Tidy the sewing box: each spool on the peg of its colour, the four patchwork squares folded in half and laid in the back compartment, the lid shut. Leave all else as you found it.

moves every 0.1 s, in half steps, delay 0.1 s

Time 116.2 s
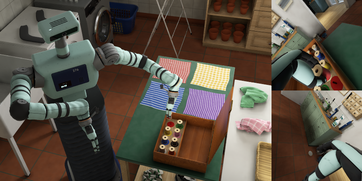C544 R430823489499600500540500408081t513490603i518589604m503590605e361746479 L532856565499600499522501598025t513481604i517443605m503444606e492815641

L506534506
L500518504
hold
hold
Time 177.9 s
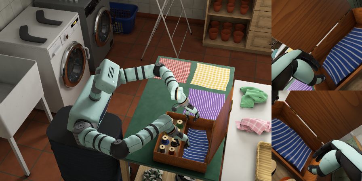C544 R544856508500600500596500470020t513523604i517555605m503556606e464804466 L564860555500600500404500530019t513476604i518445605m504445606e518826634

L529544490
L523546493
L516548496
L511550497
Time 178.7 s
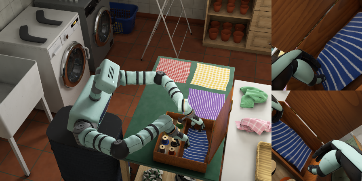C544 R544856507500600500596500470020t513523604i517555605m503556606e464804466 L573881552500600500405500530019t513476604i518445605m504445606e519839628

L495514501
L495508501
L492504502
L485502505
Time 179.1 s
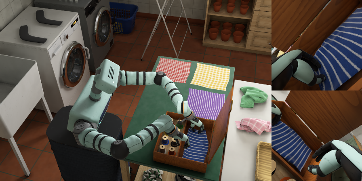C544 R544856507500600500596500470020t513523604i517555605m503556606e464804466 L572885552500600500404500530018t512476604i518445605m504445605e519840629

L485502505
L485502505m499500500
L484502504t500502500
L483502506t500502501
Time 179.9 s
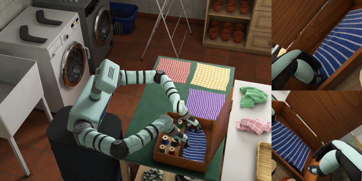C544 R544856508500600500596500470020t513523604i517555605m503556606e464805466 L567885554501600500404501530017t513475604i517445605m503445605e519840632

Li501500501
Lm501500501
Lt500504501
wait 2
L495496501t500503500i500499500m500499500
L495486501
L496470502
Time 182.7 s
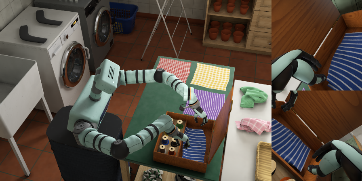C544 R544856507500600500596500470020t513523604i517555605m503556606e464804466 L576860549497600502417496556019t513476605i518444606m504444606e519831623

L504498498
hold
hold
hold
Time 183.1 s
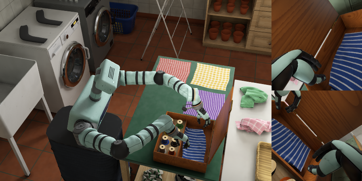C544 R544856508500600500596500470020t513523604i517555605m503556606e464804466 L578861547497600502421496561019t513476605i518444606m504444606e519831620

hold
R504496498t500494500i500506500m500506499 L485492505498492499500t500505500i499496500m500496500
R508492495t500489500i500512500m500511499 L473484510499482497500t500510500i499490500m500490500
R509490493501500498500t500485500i500515500m500515500 L467480513499478497500t500515500i500485500m500485500
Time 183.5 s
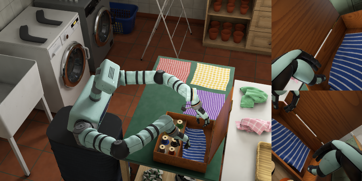C544 R545856507500600500595500470025t513521604i518558605m503558605e464805466 L576860548497600502418497557023t513478605i518443606m504442606e519831622

R510490492 L465478512498476499500
R511492490 L465478512498476499500i500493499
R511492490 L465478512499476497500
R510492492 L468480511499476497500
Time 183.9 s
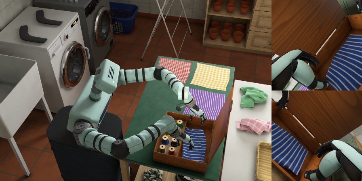C544 R548855505500600500596500470050t513508604i518571605m503571605e465805467 L569856550499600500409500541049t513491605i518429605m504429606e519828627

R509492493 L473482510500480500500
R505494496 L483488506500490500500
hold
hold
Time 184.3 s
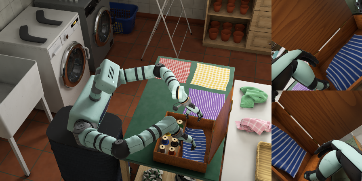C544 R550854504500600500596500470051t513507604i518571605m503571605e465805467 L565854552501600499405501530050t513492605i518429605m504429606e518824630

hold
B500502500
B500509500
B500519499
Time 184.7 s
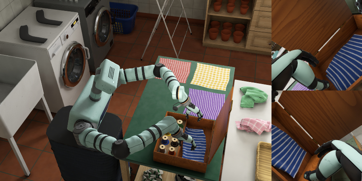C544 R550854504500600500596500470051t513507604i518571605m503571605e465805468 L565854552501600500405501530050t513492605i518429605m504429606e519824630

B500529499
B499538499
B499546499
B500552498
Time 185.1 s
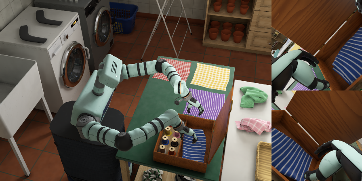C544 R554854518500600500595500470051t513507604i518571605m503571605e469805479 L569854566500600500405501530050t513492605i518429605m504429606e522824642

B500558498
B499562499
B499565498
B499567498
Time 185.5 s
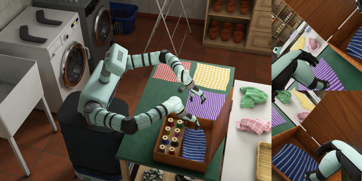C544 R561854542500600500595500470051t513507604i518571605m503571605e475805503 L576854590500600500405500531050t513492605i518429605m504429606e529824665

B499566498
B500564498
B500561499
B499555499
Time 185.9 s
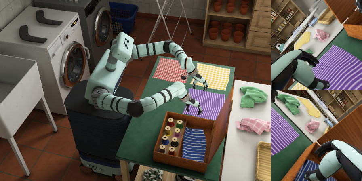C544 R568854570500600500595500469051t513507604i518571605m503571605e482805531 L584854618501600499405501532050t513492605i518429605m504429606e538824692

L497496498 B499549499
B500541499
B500533499
B500524499
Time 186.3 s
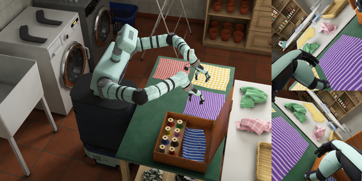C544 R574853589500600500595500469051t513507604i518571605m503571605e488805552 L590854637501600499405501532050t513492605i518429605m504429606e544824713

B500514499
hold
hold
hold
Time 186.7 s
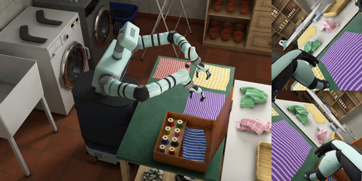C544 R575854593500600500595500468051t513507604i518571605m503571605e490805558 L591854642500600500405501532050t513492605i518429605m504429606e546824719

hold
hold
R517514499 L515516502
R533534492 L531534495
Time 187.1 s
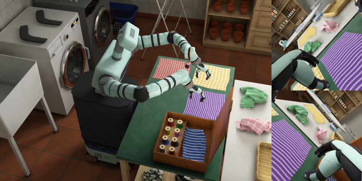C544 R576854593500600500595500469051t513507604i518571605m503571605e490805559 L592854641501600500405501532050t513492605i518429605m504429606e546824720

R538548490499498497500 L539546493499498497500
R538552490 L537552496499496497500
R532556493499498497500 L530554497
R524558495 L523556497499498497500
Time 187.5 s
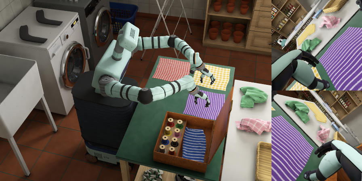C544 R585865591501600500595499469051t513507604i518571605m503571605e495812561 L600866640501600500405501531050t513492605i518429605m504429606e547830716

R515558498499498497500 L514558499
R508556498 L504558500498498499500
R501554498 L500554500
R497548501 L497548501
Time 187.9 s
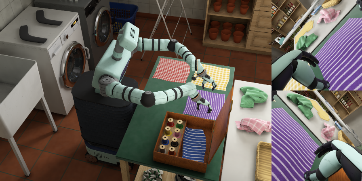C544 R588879590502600500596498470051t513507604i518571605m503571605e499820563 L603879639501600499404501529050t513492605i518429605m504429606e547838714

R496534502 L497532501
R497518501 L497516501
R497510501 L496508502
R497504501 L497506501
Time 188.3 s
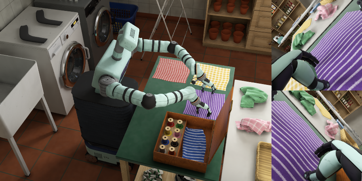C544 R588886590502600500596498470051t513507604i518571605m503571605e499825563 L603886639502600499404502529050t513492605i518429605m504429606e546842714

R497500501
hold
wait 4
R496496502 L496496502
hold
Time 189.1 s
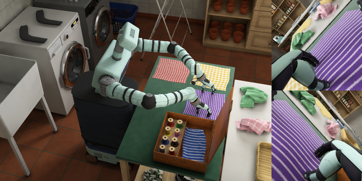C544 R588887590502600500596498470051t513507604i518571605m503571605e500826563 L603887639502600499404502529050t513492605i518429605m504429606e546843714

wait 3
R497498501 L497498501
R497500501 L497502501
R497500501 L497502501
L497502501
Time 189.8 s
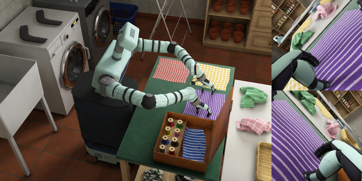C544 R588887590502600500596498470051t513507604i518571605m503571605e500826563 L603887639502600499404502529050t513492605i518429605m504429606e546843714

R497500501 L499504502t500501499
hold
R498502499 L497502501
Rt500499501 Lt500501500
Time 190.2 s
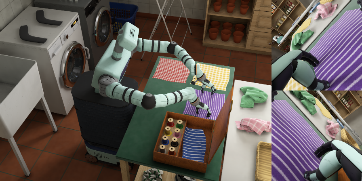C544 R588887590502600500596498471051t513508604i518571605m503571605e500826563 L603888639502600499404502529051t513492604i518429605m504429605e546843714

hold
hold
R497502501498500499500
Rt499499500 Lt500501501m499501500
hold
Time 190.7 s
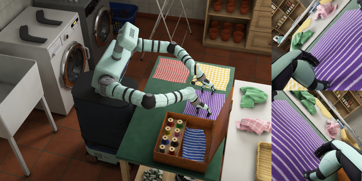C544 R588887590502600499596498471050t513508605i518571605m503571605e500826564 L603888639502600499404502529051t513492604i518429605m504429605e546843714

R498502499
R498502499500500500500
R498502499501500503500t500498500 Lt500502500
R498502499501500503500 Lm501500500
Rt500498499
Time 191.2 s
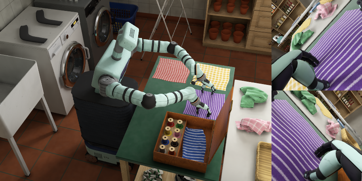C544 R588887590500600500596499471050t513508605i518571605m503572605e500826564 L603888639501600499404501529050t513492605i518429605m503429605e546843714

hold
hold
R498500499
R498500499501500503500t500501500
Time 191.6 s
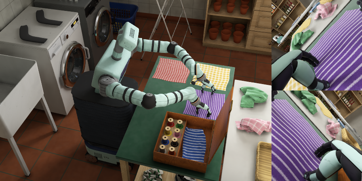C544 R588887590501600500596499471052t513507604i518571605m503571605e500826564 L603888639501600499404501529050t513492605i518429605m504429605e546843714

hold
Lt500503500
R497502501500500500500
hold
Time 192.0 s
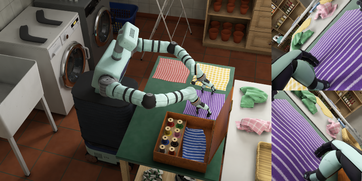C544 R588887590500600500596500471051t513507604i518571605m503571605e500826564 L603888639501600499404501529050t513492605i518429605m504429605e546843714

hold
R498500499t500506500i500495500m500495500 Lt500497500i500506500m500505500
Lt500496500
Rt500506500i500495500 Lm500505500
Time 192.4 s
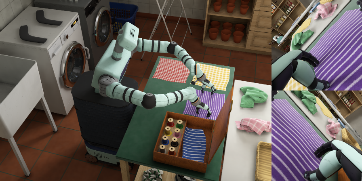C544 R588887590500600500596500471047t513510604i518569605m503570605e500826564 L603888639501600499404501529048t512492605i518431605m504431605e546843714

Rt500505500i500495500m500495500 Lt500496500i500505500m500505500
Ri500495500 L499502502i500505500m500505500
R496502500t500504500i500495500m500495500 Lm500505500
Ri500495500m500495500 Lt500495500i500504500m500506500
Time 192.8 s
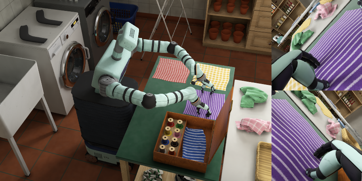C544 R588887590500600500596500471038t513515604i517563605m503568605e500826564 L603888639501600499404502529042t512492605i518438605m504436606e546843714

Rt500503500i500495500 Li500504501m500506500
R497502501t500503500i500495500m500495500 Lt500500499i500504501m500506500
Rt500503500i500494500m500495500 Li500505500m500506500
Rt500503500m500495500 Lt500501500i500507499m500502499
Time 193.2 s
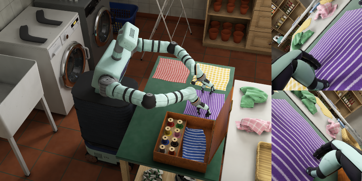C544 R588887590500600500596500471032t513518604i518561606m503564605e500826564 L603887639502600499404502529037t513491604i518442606m504440606e546843714

Rt500503500i500498499m500495500 Li500507499
Rt500503500i500499499m500495500 L496504502i500506500
Rt500503500m500495500 Li500504500
Rt500503500i500499500m500495500 Li500504500
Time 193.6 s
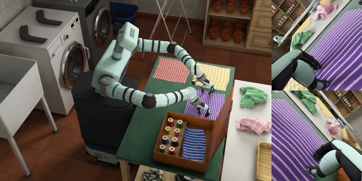C544 R588887590500600500596500471026t513521604i518560605m503559605e500826564 L603888639502600499404502529032t513490604i518450605m504441605e546843714

Rt500504500m500499500 L497502501i500505500
Ri500501500 Li500505500
Rt499503500 Li500505500
R496500500t499503500 L497504501i500507499
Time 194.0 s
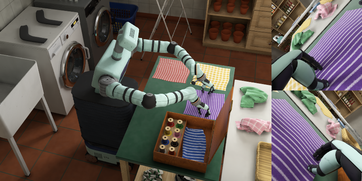C544 R588887590500600500596500471023t513524604i518560605m503560605e500826564 L603887639502600499404502529031t513490605i518453606m504441605e546843714

Rt500504500m500499500
R497502501t500504500m500499500 Lt501482498i499511495m500504499
Rt500504500 Lt502468492i498518490m500510497
Rt500504500 Lt504458485i498521486m500513495
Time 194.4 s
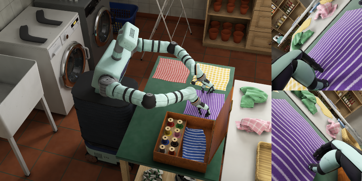C544 R588887590500600500596500471020t513528604i518561605m503560605e500826564 L603888639501600499404502529022t512487604i517463603m504443605e546843714

Rt500504500m500499500 Lt504465485i498516490m500512496
Rt500505500 L499500502t504473487i498515491m500509497
Rt500506500 Lt507477489i497515490m500506499
Rt501508497i500496499m501497499 L497498501t506485493i498511492m500506499
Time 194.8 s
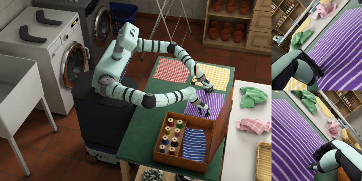C544 R588887590500600500596500471018t512530605i518561605m503560605e500826564 L603888640502600499404502529000t509461598i516472599m504454601e546844714

R498498499t503522490i500486496m501491497 Lt503512507i502489505m500495504
Rt505534480i499477492m501487495 Lt503507506m500499503
Rt505530481i499479492m500488496 Lt504505505m500499503
Rt504520487 L497498501t504501503m500500502
